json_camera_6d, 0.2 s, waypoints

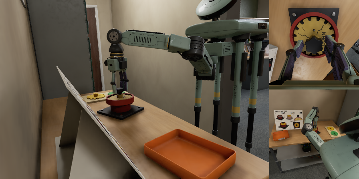R -75 -4 907, 5 97 23, 64 -21 74, 53. Camera 317, -5 -97 -22
{"arm": {"position": [-0.075, -0.004, 0.907], "rotation": [-0.766, -0.105, 0.635, 0.641, -0.208, 0.739], "gripper": 0.053}}

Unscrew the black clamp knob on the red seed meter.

{"arm": {"position": [-0.075, -0.004, 0.907], "rotation": [-0.392, -0.187, 0.901, 0.918, -0.138, 0.371], "gripper": 0.053}}
